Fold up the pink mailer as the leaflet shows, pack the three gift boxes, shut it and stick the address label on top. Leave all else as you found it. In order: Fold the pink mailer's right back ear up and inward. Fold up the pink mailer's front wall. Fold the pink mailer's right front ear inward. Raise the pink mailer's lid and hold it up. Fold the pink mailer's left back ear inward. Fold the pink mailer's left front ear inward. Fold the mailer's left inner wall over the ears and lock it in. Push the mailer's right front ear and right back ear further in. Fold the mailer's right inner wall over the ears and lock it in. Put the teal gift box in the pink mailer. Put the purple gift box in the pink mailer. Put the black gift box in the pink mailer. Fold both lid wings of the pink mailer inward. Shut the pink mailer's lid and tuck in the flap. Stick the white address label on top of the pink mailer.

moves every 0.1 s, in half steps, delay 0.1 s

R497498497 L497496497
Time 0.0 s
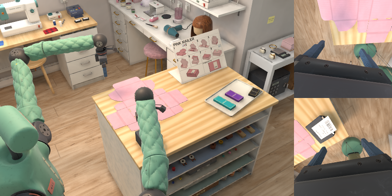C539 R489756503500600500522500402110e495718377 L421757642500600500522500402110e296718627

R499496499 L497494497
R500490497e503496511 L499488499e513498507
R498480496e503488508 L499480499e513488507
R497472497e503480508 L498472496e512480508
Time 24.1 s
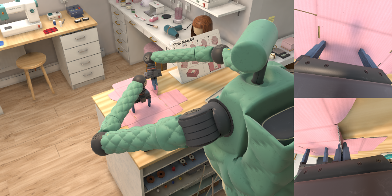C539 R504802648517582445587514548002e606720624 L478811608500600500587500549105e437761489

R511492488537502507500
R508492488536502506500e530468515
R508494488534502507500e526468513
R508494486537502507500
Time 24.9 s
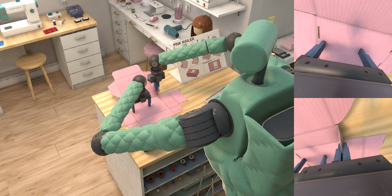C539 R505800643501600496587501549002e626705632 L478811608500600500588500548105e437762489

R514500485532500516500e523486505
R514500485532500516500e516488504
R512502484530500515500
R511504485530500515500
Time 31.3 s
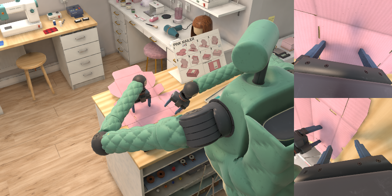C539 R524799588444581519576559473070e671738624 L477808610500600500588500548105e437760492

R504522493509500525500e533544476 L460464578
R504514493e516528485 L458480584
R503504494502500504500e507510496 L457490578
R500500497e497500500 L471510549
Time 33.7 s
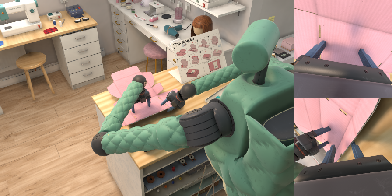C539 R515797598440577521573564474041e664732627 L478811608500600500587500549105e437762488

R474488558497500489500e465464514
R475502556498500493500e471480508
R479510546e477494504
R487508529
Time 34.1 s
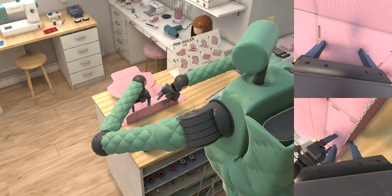C539 R510796609446582519577557472041e659727629 L478811608500600500587500549104e437762489

R500502508
R528492482
R554490463e539500496
R572500461
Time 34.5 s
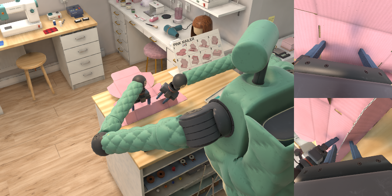C539 R512796608446582519577557472040e663727629 L478811608500600500587500549104e437762489

R577514473
R578522496e569502488
R571518517
R542506534
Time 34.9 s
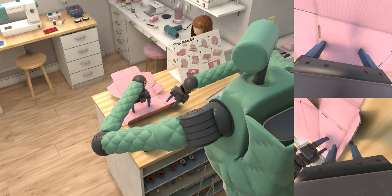C539 R529799605446582519577558473040e679727626 L478811608500600500587500549104e437762488

R511494543499498499500
R484484540501490499500
R467478529504482498500e469468515
R462480520507474496500e458462518
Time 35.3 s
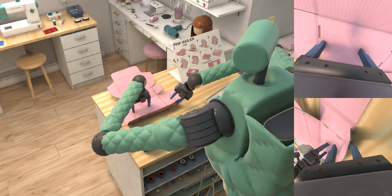C539 R530798614445582517579557477041e680722627 L478811608500600500587500549104e437762488

R465484508508468497500e460462517
R470490497508466497500
R473492494507466496500
R474492490507466496500
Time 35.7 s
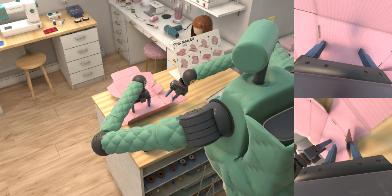C539 R523795616444583508583556500041e672715630 L478811608500600500587500549104e437762488

R474492487508466497500
R473496483508464497500e455476510
R473498483506466497500e452472510
R472500477506466497500
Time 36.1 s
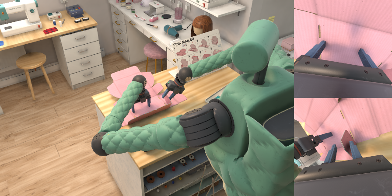C539 R517795613446584498581553525041e664708632 L478811608500600500587500549104e437762488

R475496480507468496500
R493472513504480498500
R509440552499492501514
R507432575490496505500
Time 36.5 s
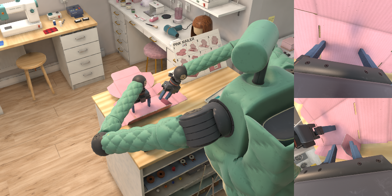C539 R514791614448585491576550542040e663703633 L478811608500600500587500549104e437762489

R490436581485494508522
R479442584482492511500e499518499
R477446583479490511522e484530499
R473452582482492511500
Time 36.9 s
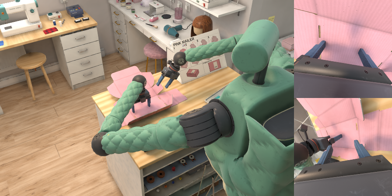C539 R511778632444580479570559539078e664704633 L478811608500600500587500549104e437762488

R468458585486494509500
R461470589489496506500e436532501
R455486586493498504500e424528500
R449494589499500504500e411530499
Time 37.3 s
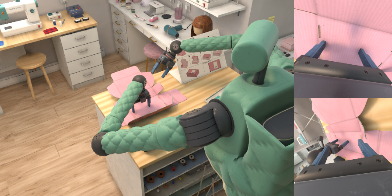C539 R504770652441574467565567535090e654710633 L478811608500600500587500549104e437762488

R449500587500500503500e402526496
R449498587500500503500e395522492
R448498588500502503500e382524488
R446502587500502503500e369520482
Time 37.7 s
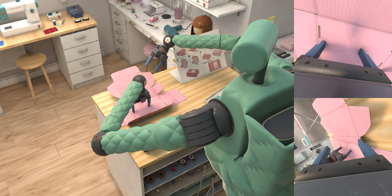C539 R492770672439572466563570535090e635714632 L478811608500600500587500549104e437762488

R445510577e359518472
R438532543501502501500e361526464
R438550505
R460536493
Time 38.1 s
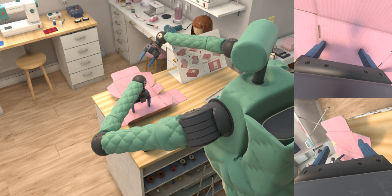C539 R479775685438570465562571534090e612718626 L478811608500600500587500549104e437762488

R488510495
hold
hold
R477528498500498500500
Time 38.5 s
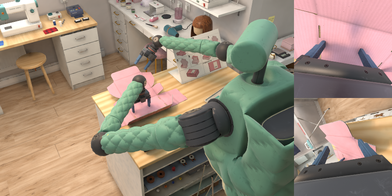C539 R476778685438571466562571534090e610719626 L478811608500600500587500549104e437762488

R453556497500496500500
R447562478500494500500
R461542469504492501492
R487508464509484508500
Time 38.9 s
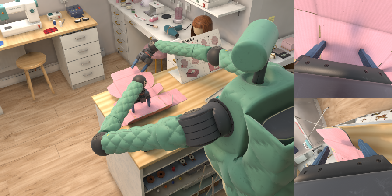C539 R467789683439570464560571536090e591724617 L478811608500600500587500549105e437762489

R516472465512476514485
R531454469515472516500e536496517
R529454466515470516493e527494512
R527460468515470516500e517498508
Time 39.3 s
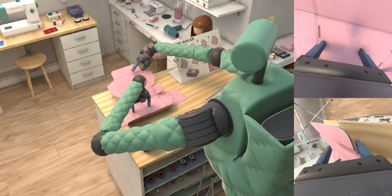C539 R469784676439568459545572553068e604724623 L478811608500600500587500549104e437762488

R526466469515470516493
R527472468515468516500
R526474469512468517493
R527474471512468517500
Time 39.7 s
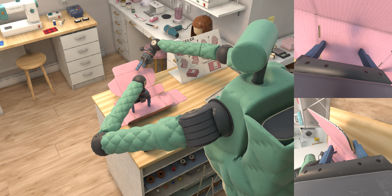C539 R474777669441565452521569569054e613724625 L478811608500600500587500549104e437762488

R529476469515468516493
R527478471515470516500
R527478471513470515493
R526480469512468517500e496502499
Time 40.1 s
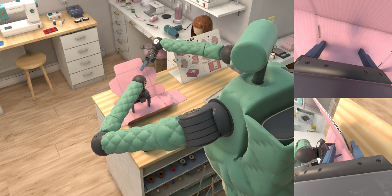C539 R480773663445564446495562578040e619725627 L478811608500600500587500549104e437762488

R526482469513468518493
R524484471515468516500
R523486469515470516466
R515492481512474514500
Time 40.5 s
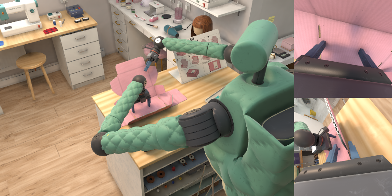C539 R485770657451563440469551580023e624725628 L478811608500600500587500549104e437762488

R508500497509478511500
R501502501506488505500
R503502500
hold
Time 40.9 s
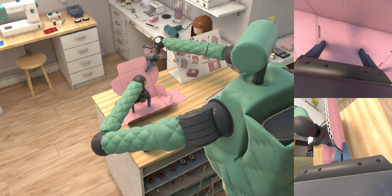C539 R486769656453563438455543578003e623726627 L478811608500600500588500548105e437762488

hold
L497472500500498500500
L489432500501498499460
L467426491508498488460e478474482
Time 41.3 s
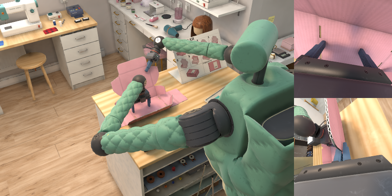C539 R487770656454563438455544578002e623726627 L477807608500600500587500549105e436760488

L447446475513498477460e470484447
L434470465516500471460e472496430
L427484464517500470460
L428490466519500468460
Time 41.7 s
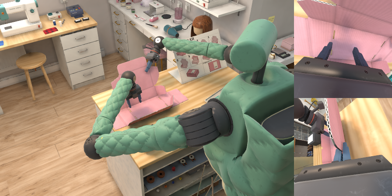C539 R487770656454563438455544578002e624726627 L465797603517598510585480549063e428757472

R501500501500498500500 L430490467519500468460
L428488466517500470469
L427488467517500470500
L427490476519500468500
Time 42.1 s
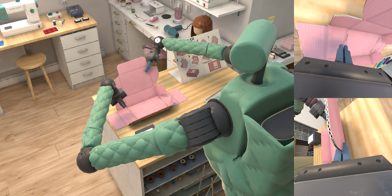C539 R486770656454563437455544578002e623726627 L448795596539589523577455544000e425758455

L429494491517500470500
L439506528515500473500
L448516564512500478500
L456522585511500483500
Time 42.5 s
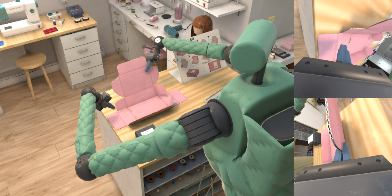C539 R487770656454563438455544578002e623726627 L433796598558575533565433537000e428762458

L463522583509498484500
L480512550
R504494496 L498500514501500499500
hold
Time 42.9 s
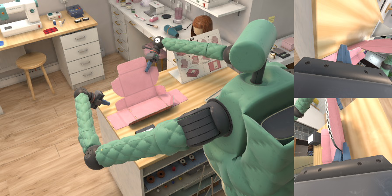C539 R486770656454563437455544577002e623726627 L426800611565567537558425534000e432764470

L504494498
hold
hold
L503500503
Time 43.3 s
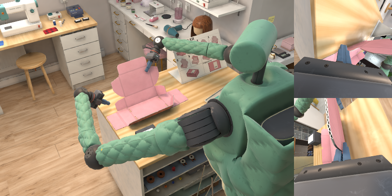C539 R487770656454563437455544578002e623726627 L426800611565567537558426533000e432764471

L503498503
hold
hold
hold
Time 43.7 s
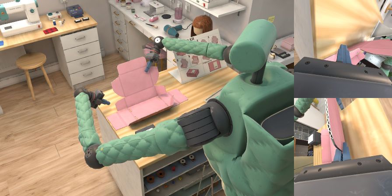C539 R487770656454563437455544578002e623726627 L426800612565567537558426533000e432764471

hold
L534510502e509506514
L565522501
L573520492
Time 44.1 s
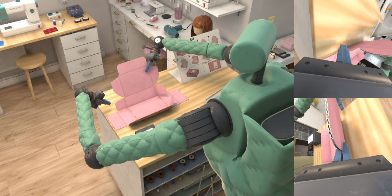C539 R486770656454563437455544577002e623726627 L431802612565567537558426533000e433766469

L569508482501498501500
L557492468
L547476459
L553474464
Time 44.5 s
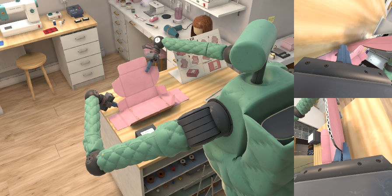C539 R487770656456564437454545577002e622725627 L444803608564567538558426534000e433769460

L561476475
L566480496
L567488513
L560496529
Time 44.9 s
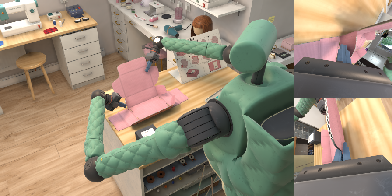C539 R487770656456563436454545577002e622726627 L457799605564567538558426534000e434770458

L542498528
L505484483
L469466430e476478450
L453462404
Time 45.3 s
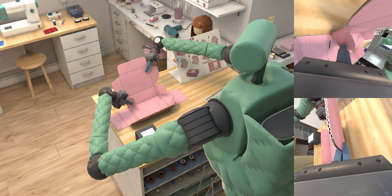C539 R486770656455563437454545577002e622726627 L461797604564567538558426534000e432769454

L455470398
L468492396
L479508393
L496518395
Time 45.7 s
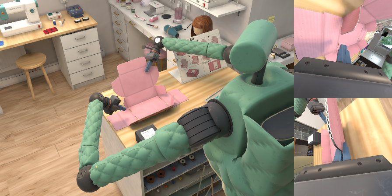C539 R487770656454563437455544578002e623726627 L453793582564567538558426534000e428763432

L513522398
L539528405
L560532424
L563536479
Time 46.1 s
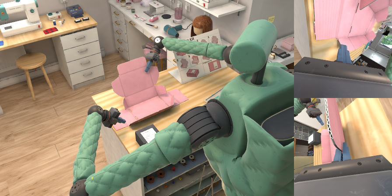C539 R487770656454563437455544577002e623726627 L458799561564567538558426534000e428757412

L555536532
L526514563
L499486568e504528581
L495468567
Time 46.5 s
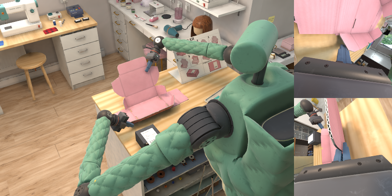C539 R487770657455563437454544577002e622726627 L466804568564567538558426534000e430764422

L508466565
L528470561
L544476555
L558490540
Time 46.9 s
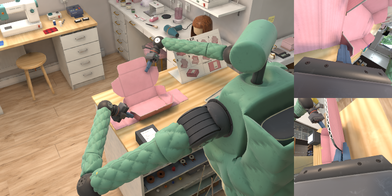C539 R486770656454563438455544578002e623726627 L468799582564567537558426534000e431768436

L555496524
L496480502
L434462485500500500540
L400460478499500501540
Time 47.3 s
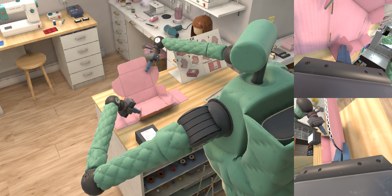C539 R487770656455563437454544577002e622726627 L472796586564567537558426534000e431767438

L396470480496500507540
L393490485492500514540
L388510491488500522530
L388524494484500526500
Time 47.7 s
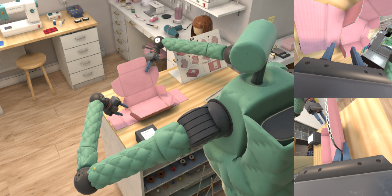C539 R487770656454563437455544577002e623726627 L448792582559573534563432537068e426759437

L394524494484500526500
L436514495491500519500
L480502495
L501498496
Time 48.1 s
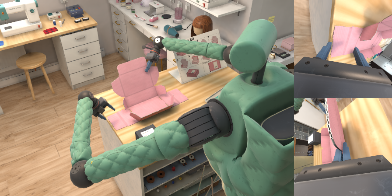C539 R486770656455563437455544577002e623726627 L430797581547584527572445542070e423755440

hold
hold
hold
hold
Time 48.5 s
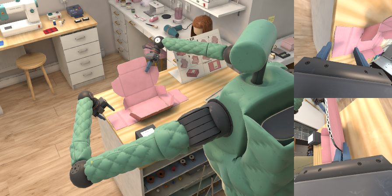C539 R487770656454563437455544578002e623726627 L430797581547584527573446542070e423755440

hold
hold
R504482498 L507508498507498490500
R504468498 L508520500511498480500
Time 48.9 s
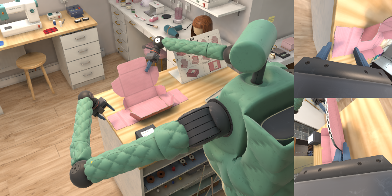C539 R487769656454563437455544577002e623725627 L430797581549582529571443541070e424756439

R501462499e477480501 L508526500513500477500e519534506
R503464500 L510524501515500478500e519534509
R504476501 L520514508508500486500
L529502513
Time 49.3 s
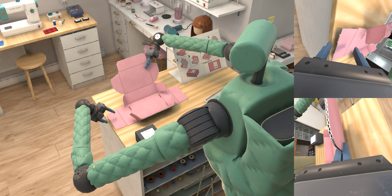C539 R486762656454564438455544578002e624721629 L432803582561571535561429536070e427762438

R504498498 L532494519
R504500498 L529494516
R503512497 L520496508
R501524496 L510492501
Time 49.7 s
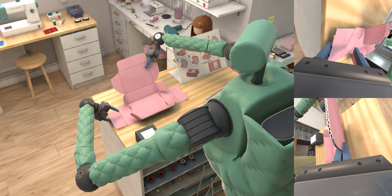C539 R487764656455564438455544578002e623722628 L438803585561571535561430536070e428764440

R501532496 L509474503
R501528499 L516452507
R503518500 L523438508500500503500
L530432506
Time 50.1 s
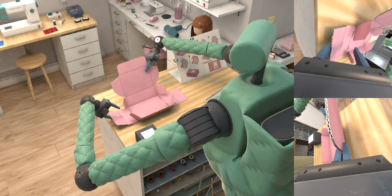C539 R487770656454563437454544577002e623726627 L440795586560571535561430536070e427761441

L538432509499500504500
R503496497504502498500 L543438510499500504503
L544450508497508509500
L544464503495516514506
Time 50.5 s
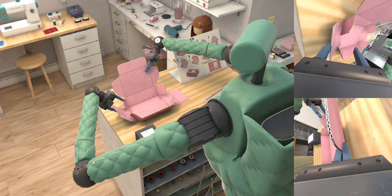C539 R487770656455563437455544577002e623726627 L449782588558574533565433536073e425758444

L538482494495522520500
L534490490495526523503
L531494488494526524500
L531496488494526524504
